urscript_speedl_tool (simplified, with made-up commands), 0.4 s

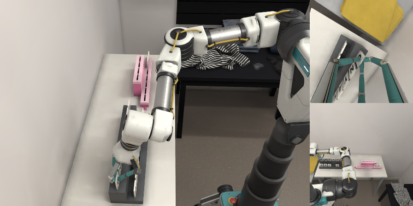R -139 911 577, -29 96 2, -96 -29 4, 0, tips 0 -8 198, 4 4 199, -4 4 199. Base. Camera 1031, 0 69 72, 100 0 0

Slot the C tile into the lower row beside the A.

speedl(in_tool([0.000, 0.010, -0.041, 0.00, 0.00, 0.00]), a=5)
rq_move(175)
set_thumb([0.000, 0.003, -0.003])
set_index([-0.005, -0.002, -0.005])
set_middle([0.005, -0.002, -0.005])
set_base([0.000, 0.000, 0.000])
